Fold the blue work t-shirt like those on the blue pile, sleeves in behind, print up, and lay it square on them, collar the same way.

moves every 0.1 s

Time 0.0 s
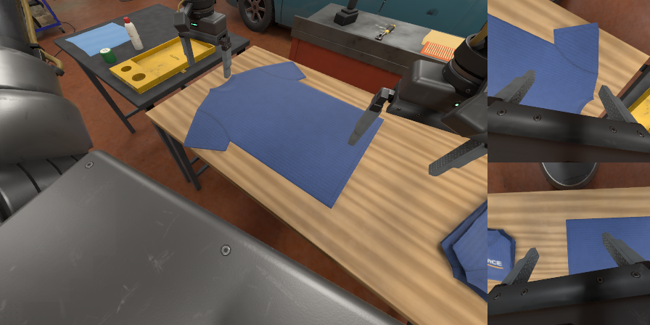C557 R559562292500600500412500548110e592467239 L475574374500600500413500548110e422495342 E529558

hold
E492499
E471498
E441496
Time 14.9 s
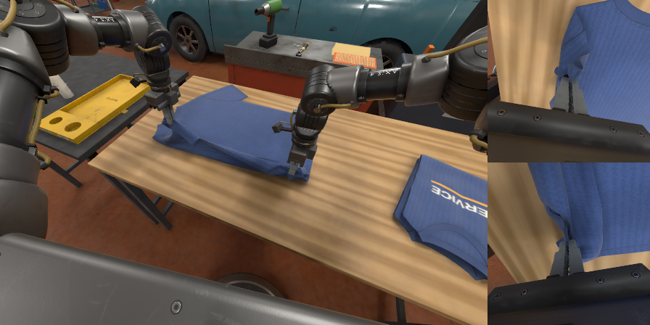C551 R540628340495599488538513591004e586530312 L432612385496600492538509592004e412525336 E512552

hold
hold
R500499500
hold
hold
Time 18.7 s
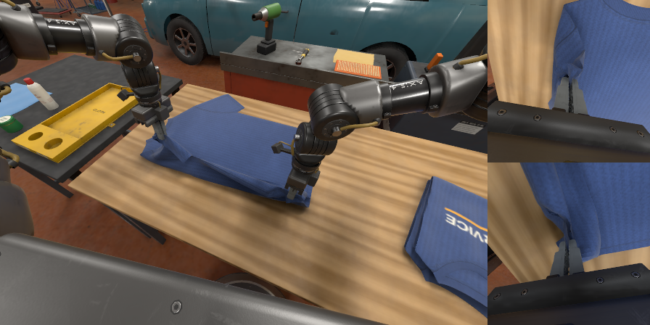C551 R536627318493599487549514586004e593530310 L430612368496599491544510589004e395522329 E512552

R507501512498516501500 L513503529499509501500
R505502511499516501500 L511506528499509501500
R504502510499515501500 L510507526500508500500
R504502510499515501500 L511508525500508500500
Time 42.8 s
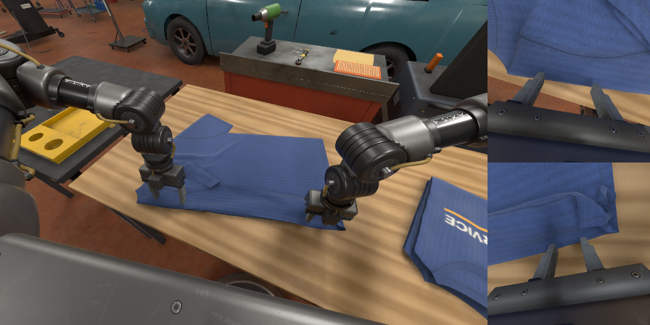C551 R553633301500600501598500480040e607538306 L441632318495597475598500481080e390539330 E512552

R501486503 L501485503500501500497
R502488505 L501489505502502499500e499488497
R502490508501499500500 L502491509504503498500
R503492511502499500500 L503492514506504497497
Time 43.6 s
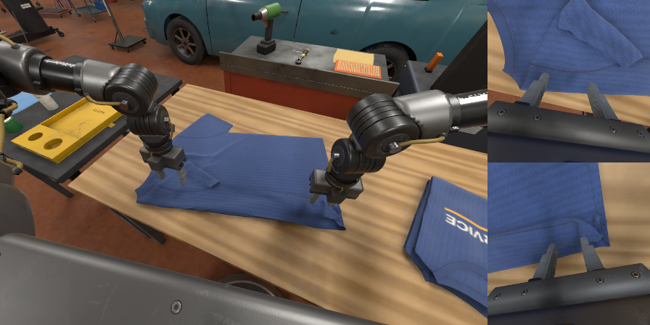C551 R556624313501600503598500483040e610530303 L444624332500599489596497471067e389532328 E512552

R509494531502499500500 L506494537506504498497
R510494533502499500500e502494497 L508494540506504497500e507495502
R510494536502499500500 L509494543507504497497e507495503
R510494538502498500500 L508494545507504497500e509496504
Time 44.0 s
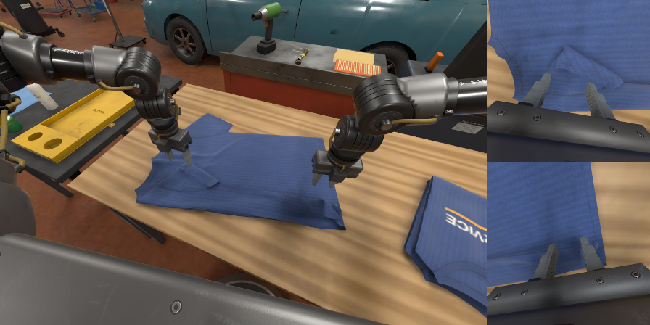C551 R561622327500600506599500484040e611528301 L447621350503600498594496465061e392530329 E512552

R511494539502499499500 L508495547506504497497
R511495540502499499500 L509495549506504497500
R512495541502499500497 L509495551507504498497
R512496541503499500500 L509496550507504498500
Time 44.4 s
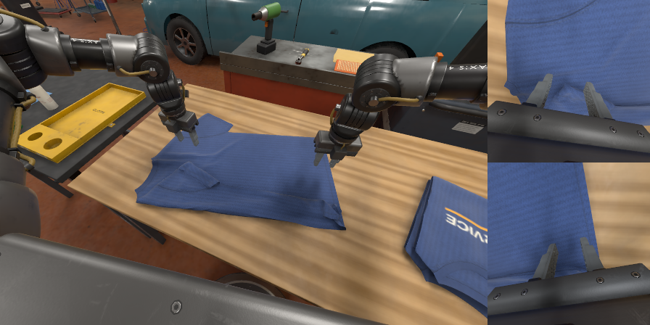C551 R566619345501600508599500486040e609528302 L450619371507600506591496459055e398530332 E512552

R512496541 L510496550507504497496
R511496541502499499500 L509496550507504497500
R511496540502499499500 L509496550507504497497e523501509
R511496540503499500500 L509497549507504497500e525502509
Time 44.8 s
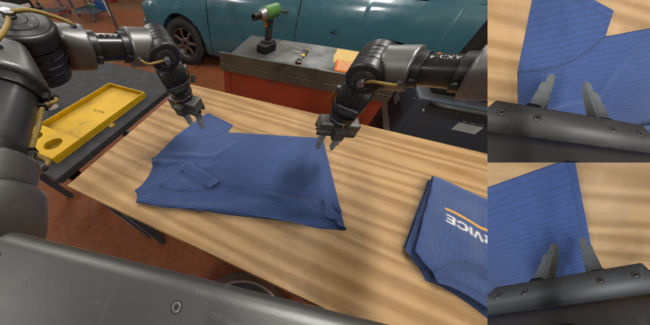C551 R571618362501599510599500488037e603529306 L455618392512598514588496453048e407531336 E512552

R511496539503499500500 L509497547507504497497
R510496536 L508497544507504497500
R509496534502499499500 L508496542507504497497
R508497532502498499500 L507498539507503498500
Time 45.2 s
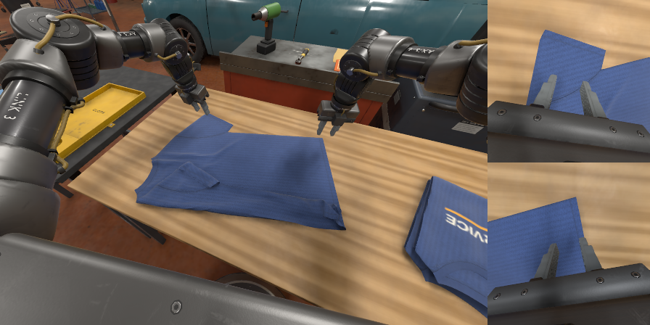C551 R575616378501599513599500489037e593531310 L458616411517596523585497447042e418534340 E512552

R508498529502499500500 L507498536507504498497
R508498525502499500500 L506498532507504497500
R507498523502499499500 L505498528507504497496
R505498519503499499500 L504498522507504497500
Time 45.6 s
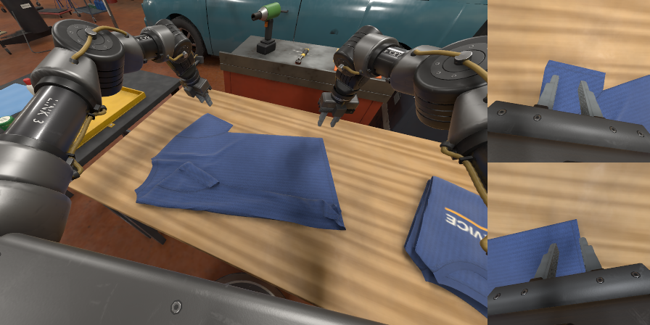C551 R578615388501599515600500491037e580536314 L460615424523593530581499442035e427539342 E512552

R503498515 L503499517506503497500
R503499508 L501499510504502498500
hold
hold
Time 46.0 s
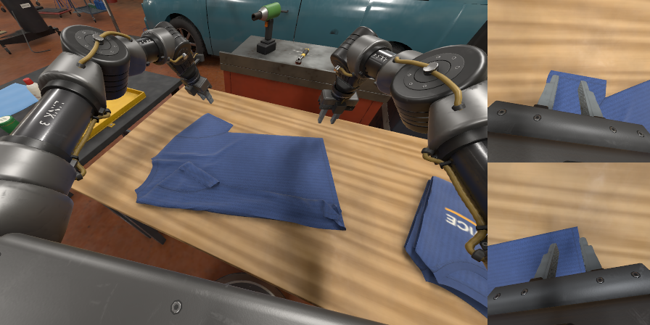C551 R579615391501599517600500492037e575540316 L461615428526591534580500440035e429541342 E512552

hold
hold
R499504500501500500500 L501504501
R499509501502500500500 L501509502500499500500
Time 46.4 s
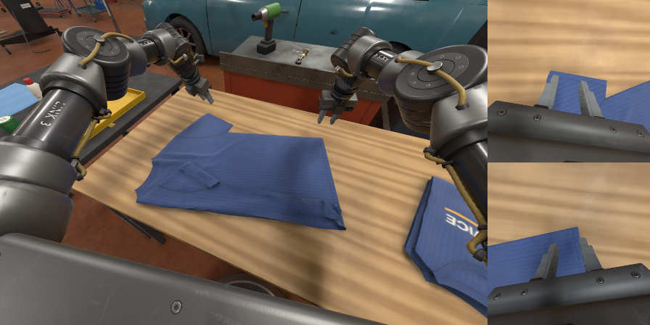C551 R578616391501598518600500492037e576540316 L461616428526591534580500440035e429541343 E512552

R499514501 L501514502
R499516502501500500500 L501515503
R498518502502500500500 L501518504
R497519503502500500500 L500519505500499500500
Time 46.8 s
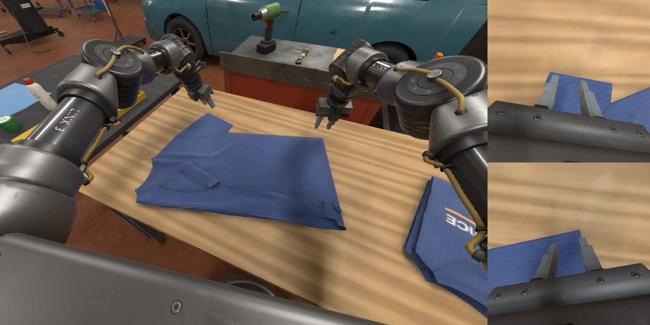C551 R578623392502598520600500491037e578543316 L461623429525591534581500441035e432547343 E512552

R499520502502500500500 L501520504
R499520502 L501519503
R499518502502500500500 L501518503501499501500
R498517502 L501517503
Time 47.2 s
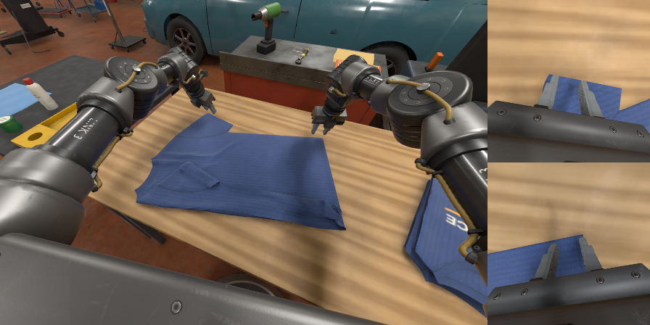C551 R577632393502597522600500492037e578549316 L462631431524591535581500442035e437554343 E512552

R499514501502500500500 L500514503500499500500
R499512501 L501512501
R500509500 L501508501
R500506500 L500507500
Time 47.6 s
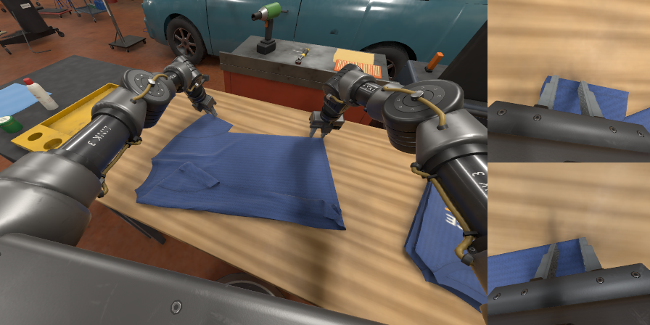C551 R577637394502597524600500492037e578552316 L462636431524591534582500442035e441560343 E512552

R500505500 L499505500
R500505500 L500505500
R500505499 L500505500
R500504500 L500504500
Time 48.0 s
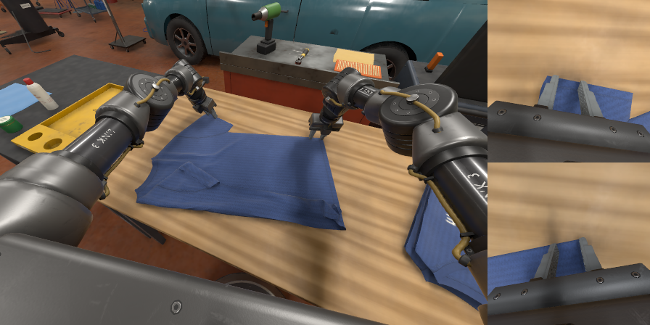C551 R577639393502597524600500492036e578554316 L462638431524591534582500442035e442562342 E512552

R500503500501500500497 L500503500
R500503500500500499496
R500503500500500500509 L500503500
hold
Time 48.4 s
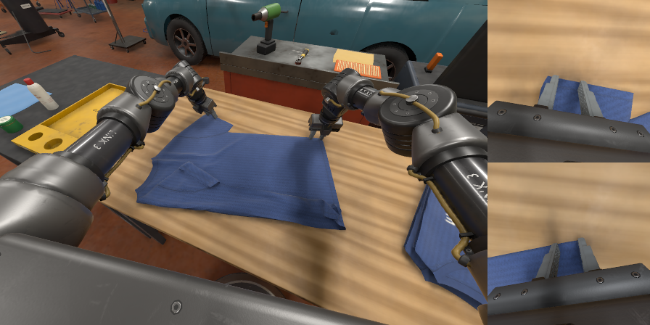C551 R577639394502597525600500491035e578554316 L462639432524591535582500442035e443563343 E512552

hold
hold
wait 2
R499502500499500500495 L500502500500500500496
R498502500499500500490 L501502500500500500490
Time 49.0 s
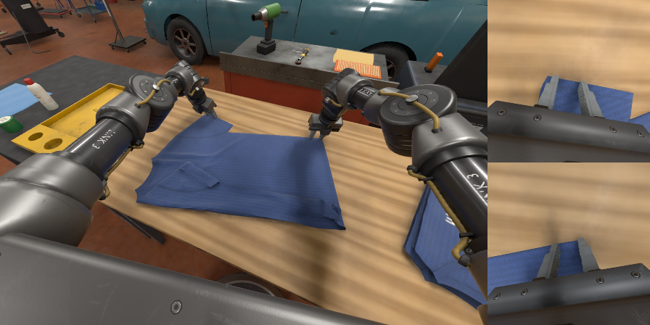C551 R577639394502597524600500491026e578554316 L462638432525590535582500442028e442563343 E512552

R497502500 L501502499500500500490
R497502501500500500496 L500502499500500500497
R496502501
R496502500500500500496 L501502500499500500492
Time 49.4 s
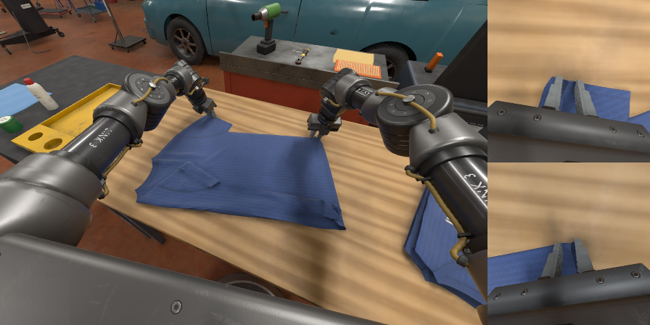C551 R576639394503597524600499491018e577554316 L462638432525590535582500442017e441562343 E512552

R496502500 L501502499
R497502500500500501495 L501502499500500500496
R497502500
R497502500500500500496 L501502500500500500496
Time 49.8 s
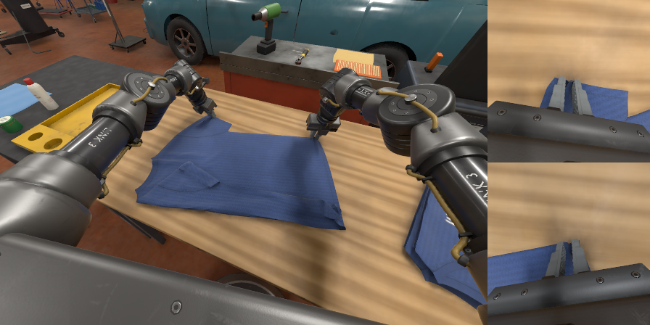C551 R575639394502597525600500491008e577554316 L462638431525590535582500442009e441562343 E512552

R496502501
R496502501499500500497 L501502499499500500497
R497502500
R497502500500500500503 L501502500500500501503
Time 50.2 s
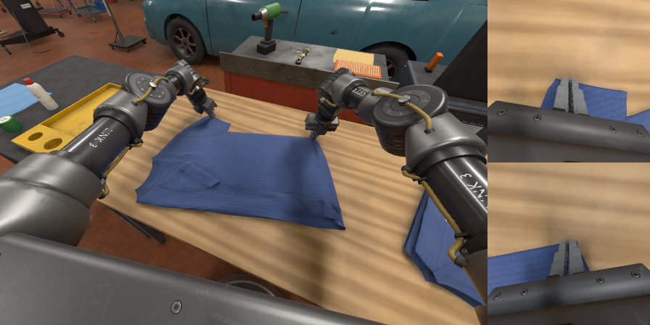C551 R574639394503597524600499491004e575555317 L463638431525591535582500442004e442562343 E512552

hold
L501502499500500500500
R500502500500500501497 L500502500
L500502500500500500495
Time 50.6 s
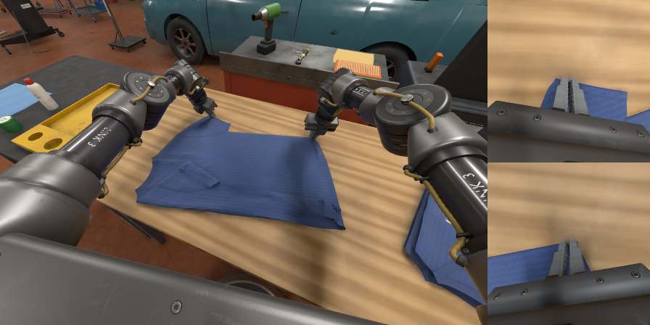C551 R573639394502597525600500491004e576554317 L463638431524590535582500442005e441562343 E512552

hold
hold
hold
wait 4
R500500500 L500497500499499500500
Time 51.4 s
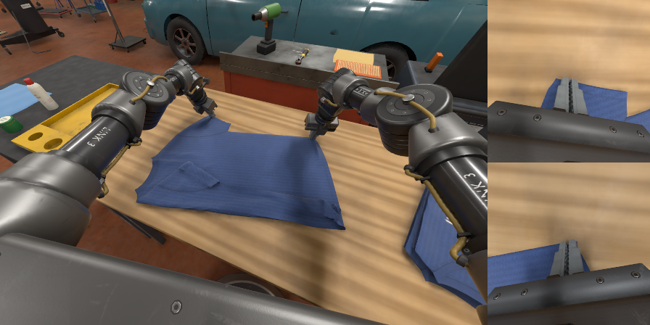C551 R573639394502597525600500491003e576554317 L463638431524590535582501442003e441561343 E512552

R499497500 L500492499499498500500
R500494499501500499500 L501487499499497500500
R500492498502500499500 L500484498500497500500
R500491498502500500500 L499483496500496500500
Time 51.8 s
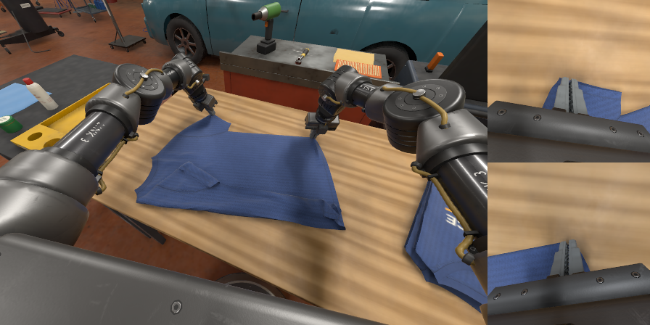C551 R573637393503597526600500491003e579551316 L463634430523591535584500445003e439557343 E512552

R500491498 L499483496500496500500
R499491497501500500500 L499483495499496500500
R499491496502500500500 L499482494499496501500
R500490495502500500500 L499481491499496501500
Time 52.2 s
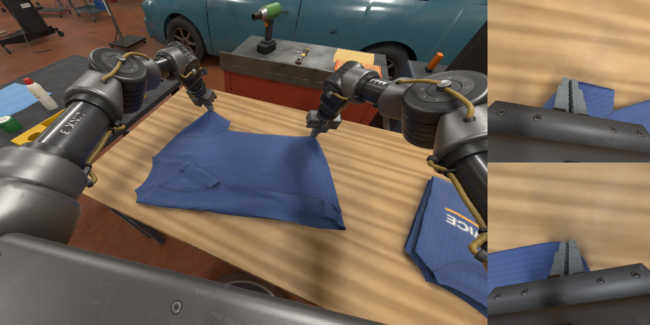C551 R573633392503596528600500491003e584547315 L462627428520591536587500451003e433549343 E512552

R500490495502500500500 L499480490499496500500
R499490494502500500500 L498480488499496500500
R499490492502500500500 L498481486499496500500
R499489491502500500500 L497480485499495500500
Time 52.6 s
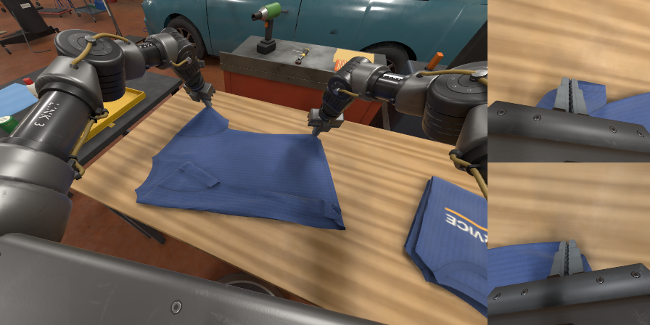C551 R573629390503595531600500491003e591543313 L462618423518592536590500456003e425541342 E512552

R499489490502501500500e512486495 L498480483499495500500
R498490489502501500500 L498481480499495500500
R498490488502500500500 L497481478499495500500
R498490487502500500500 L496482477499495500500
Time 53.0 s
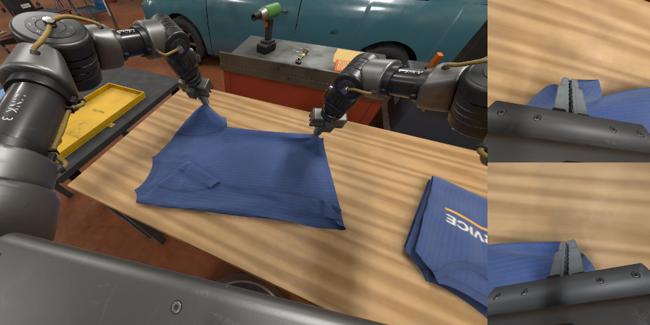C551 R572624385503594534599500490003e597537310 L460610415515592537593500463003e416534340 E512552

R499491486502500499500 L496483475499494501500
R499492485502500499500 L496484473499494501500e484484492
R498492485503500500500 L496485472499495500500e484485492
R498493484503501500500 L496487471499495500500e483487491
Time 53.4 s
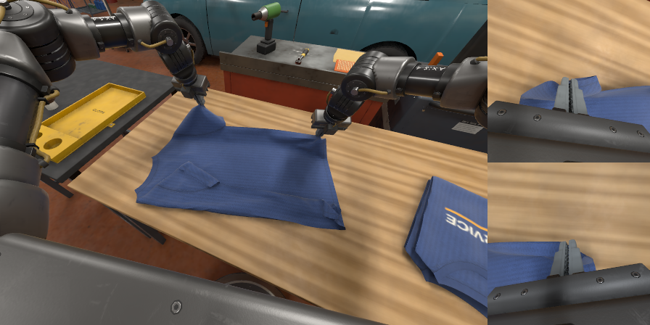C551 R571620379504592538599500490003e603534307 L459603404511592537596500471003e408528336 E512552

R497494482502501500500 L496488469498494500500
R498494482502500500500 L495490468498494500500
R498495482502500500500 L495492467499494500500
R498497482502500500500 L495494466499494500500
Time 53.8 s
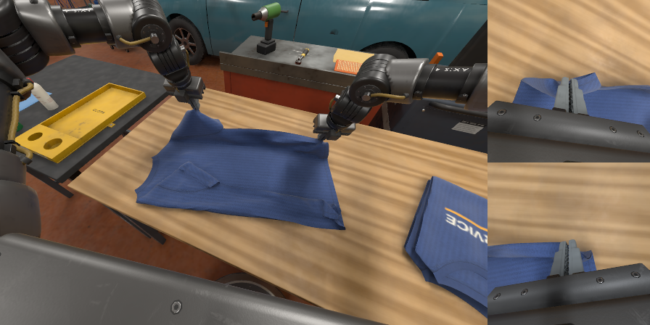C551 R570618371504591541599500489003e608531304 L457598390508592537598500479003e401524332 E512552

R497498481503500499500 L495496466498494501500e491488492
R498499481 L495498466498494501500e494483491
R498499481502500500500 L495499466498494500500e493486491
R498500481503501500500 L495502466499494500500e495485491
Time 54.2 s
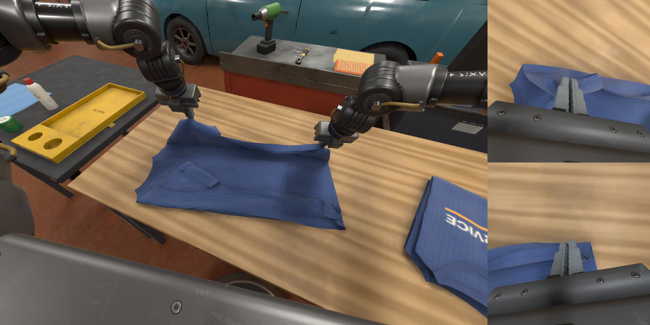C551 R569617363505589545599500489003e612530301 L454597376504593536599500488003e397518328 E512552

R497502482 L495504466499495500500e496486492
R498503482502500499500 L496506467498495500500
R498504483503500499500 L495507468498494500500
R498505483 L495509470499494500500e502495498
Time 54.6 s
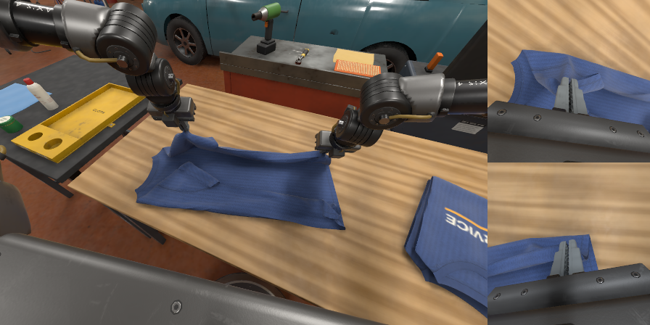C551 R568618356506587549599500488003e614530300 L452599361502593535600500496003e395515326 E512552

R498506484502501500500 L496510472499494500500e506490498
R498506485503501500500 L496512472498494501500e508491500
R498507486 L497513474498495501500e508497503
R498508487502500499500 L496515476499495500500e507501504
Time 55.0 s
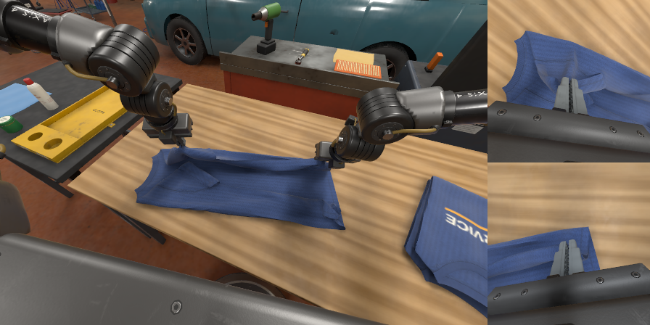C551 R567621349506585552599500487003e614531300 L451604350498594534600500504003e398512326 E512552

R498508488502500499500 L496516478499495500500
R498508489502500500500 L497517480499495500500
R499508490503500500500 L498517482499495500500
R500509491 L498518484499495500500
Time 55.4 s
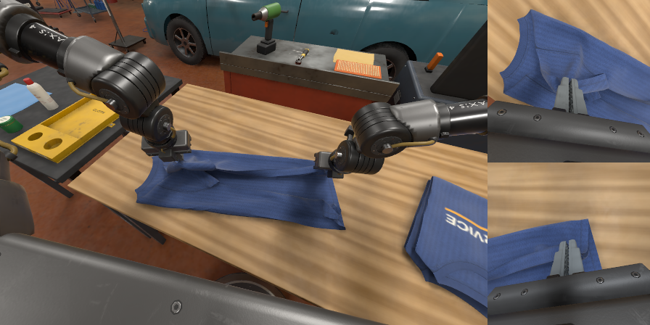C551 R566625344507583555599500487003e614534301 L449612341496594533599500512003e402515329 E512552

R499509492502500499500 L498518486499495500500
R499510493502501499500 L498518488499495500500
R499510494502501500500 L498518489499496500500
R499509495502500500500 L499517491499496500500
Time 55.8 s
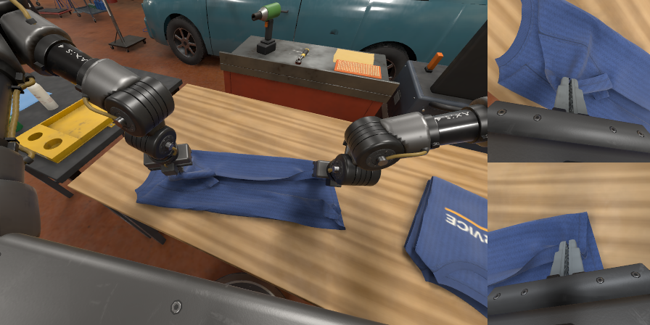C551 R566629341508582557599500486003e612537303 L448619336494595531598500519003e407520333 E512552

R499508496502500500500 L500517493500496500500
R500509497502500499500 L499516494500496500500
R500508498 L498516495500496500500
R500507498502500500500e497506503 L499515497500496500500
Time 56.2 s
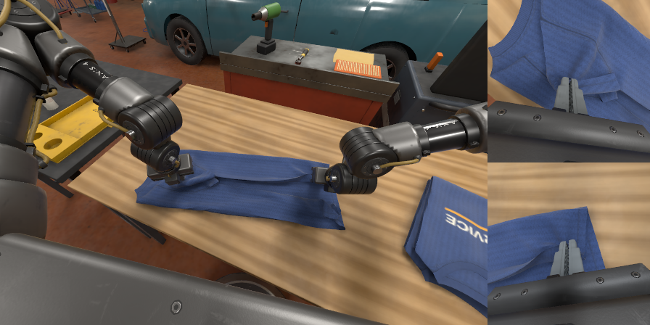C551 R566632340508580559599500487003e611541304 L448627333492595531597500524003e411526336 E512552

R500507498e497505503 L500514498500497500500
R500507499501500500500 L500513498499497500500
R500506500501500500500 L500511499
L500507500500498500500
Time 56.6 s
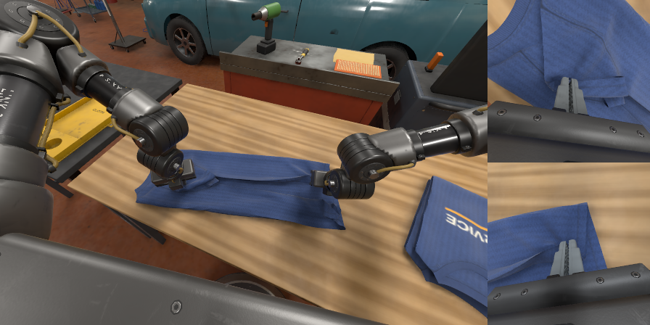C551 R566635340508579561599500486003e610543305 L448632332491595530596501528003e413531338 E512552

R500501500
hold
hold
L500499501
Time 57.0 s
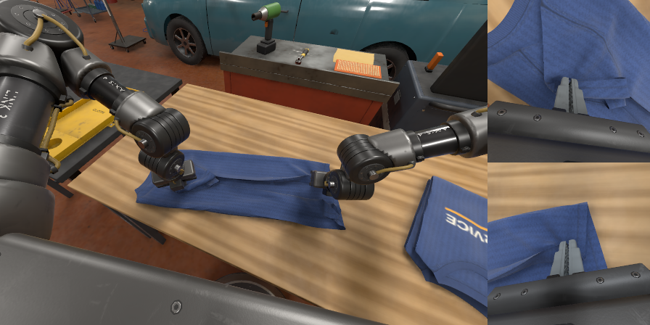C551 R566635340508579561599500486003e610543305 L448633332490595530596501529003e414531339 E512552

R500498503 L500495505501501500500
R501495507 L501489510502502500500e497488496
R502491511499500500500 L502484515502502500500
R502489513 L503481519502502500500
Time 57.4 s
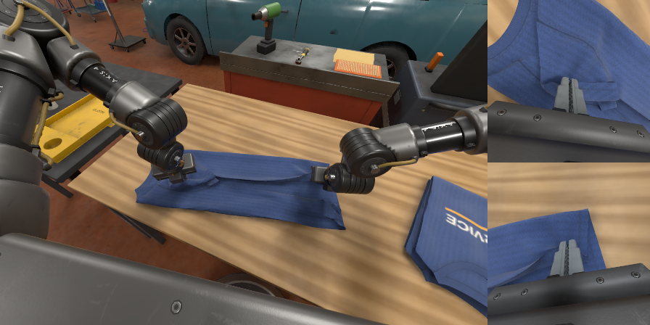C551 R566633343508579560599500486003e611542304 L449628337491594532596500527003e412527337 E512552

R502488515 L504479523502501501500
R502487516499500500500 L503478524502501501500
R503487517 L504476524503502500500
R502488515 L503477523503502500500
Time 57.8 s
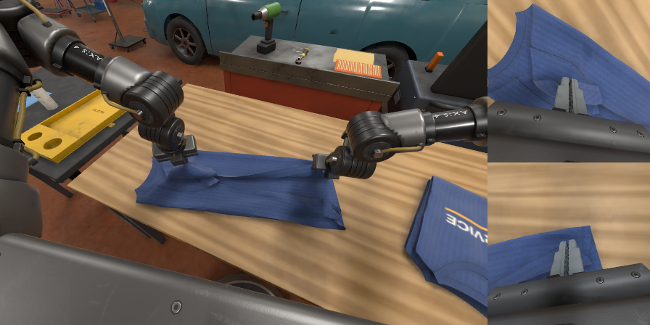C551 R567627350508580559599500486003e613538302 L450618347491593536597500524003e408521334 E512552

R502489514 L503480521503502501500
R502490512499500500500 L502483517503502501500
R501493509 L502487513
R501495505 L501492508502501500500
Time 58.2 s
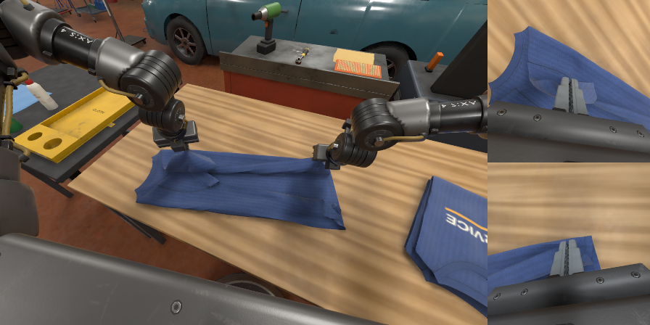C551 R568624354508581558599500486003e614536301 L451611354491592539598500522003e406517331 E512552

R500498501501500500500 L500498501502500500500
R500500497503500500500 L499502495501498500500e506496501
R499503493504500499500 L499505490500497500500
R499505491504500499500 L499507486500497500500
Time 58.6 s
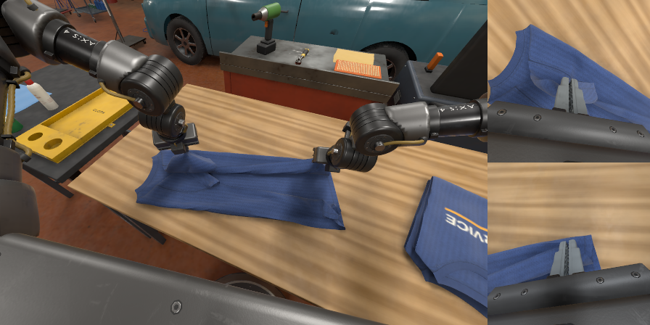C551 R568625353509578562599500487003e614536302 L451613352491591540597500524003e408516332 E512552

R499506490503501499500 L498510483500497501500
R499506490503501500500 L497511483499497501500
R499507490503500499500 L498511485499497500500
R499507492503500499500e494504504 L498512487500497500500
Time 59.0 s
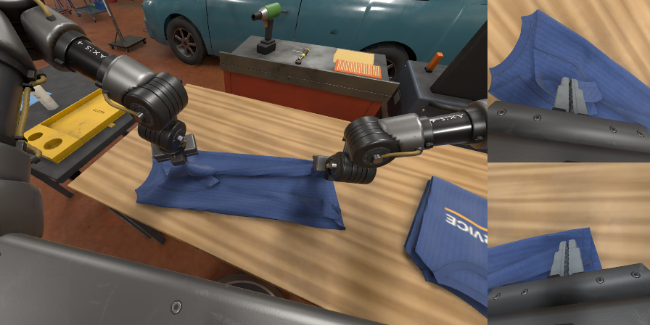C551 R567627349509575565599500486003e613539303 L450617345488591539596500528003e412518334 E512552

R498507493e495504503 L498514489
R499508495e497505502 L499516492
R499510496e498509502 L499518493
R500511496e500509500 L499520494
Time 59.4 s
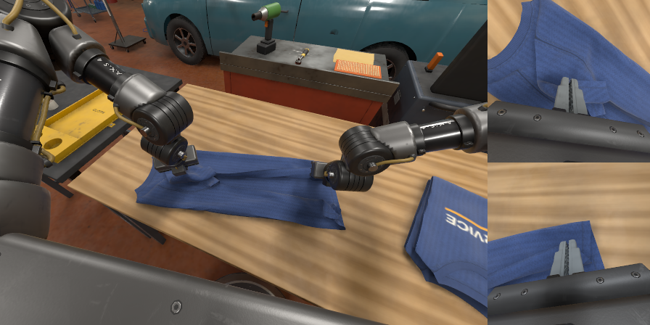C551 R567631346510575566599500486003e611541304 L449625341488591539596500529003e416523337 E512552

R500511496e499508501 L499520494
R500510496 L500519495
R499508497 L500516496
R499506498 L499512497
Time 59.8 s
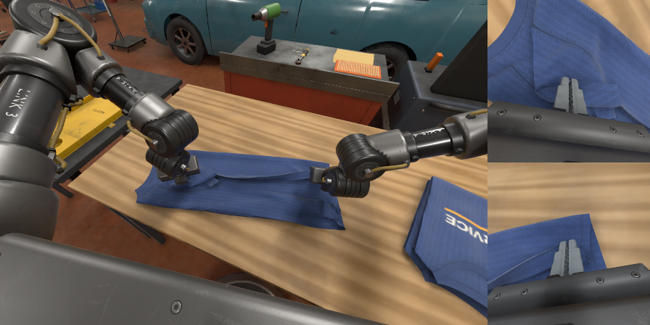C551 R567635345510574566599500486003e611545305 L449633340488591539596500529003e419531340 E512552

L499506498
R500501499
hold
hold
R500497502 L501493504500502500500
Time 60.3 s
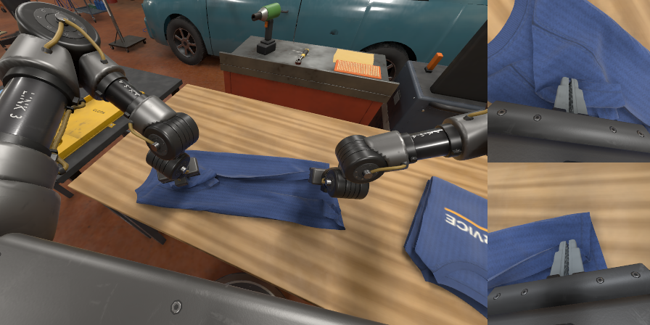C551 R567636345510574566599500486003e610546305 L449634339488591539596500529003e419533340 E512552

R500493504498500501500 L501485508500505500500
R501488505 L501478512500506499500
R501486506498500500500 L502474513500506499500
R501485506497500500500 L502470515500505500500
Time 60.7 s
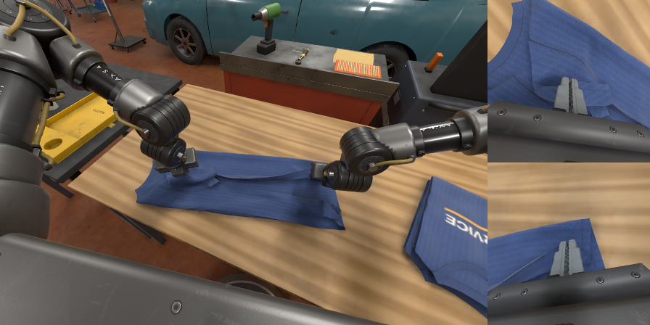C551 R567632347509576564599500486003e612542304 L450625344492591540598500521003e412526337 E512552

R501483508 L503468517500505500500e482474486
R502483508498500500500 L503467518500506500500
R502484509498500500500 L503467519500506500500
R501485509497500500500 L502470520500506500500
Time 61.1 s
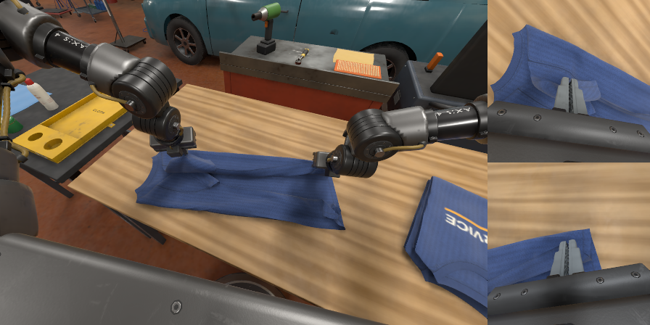C551 R567625350509578561599500486003e613536302 L451611351495591540599500513003e404516330 E512552

R501486509 L503474521500506500500
R501489509498500501500 L503479521500506500500
R501492510498500501500 L503484521501505500500
R502494511498500500500 L503490521501505500500
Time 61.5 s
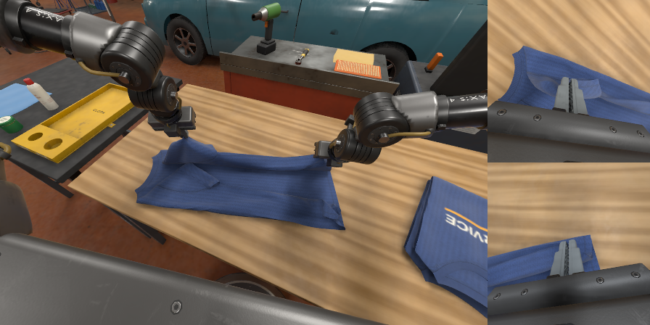C551 R568620354508581559599500486003e614533301 L452602360498591541600500505003e399513327 E512552

R502496512497500500500e500496499 L503493523500505500500
R502497514497500501500e498496500 L503495526500505500500e500501500
R502497515497500501500 L504495529500505500500e502501501
R503497516498500500500 L505495530501505500500e503502503
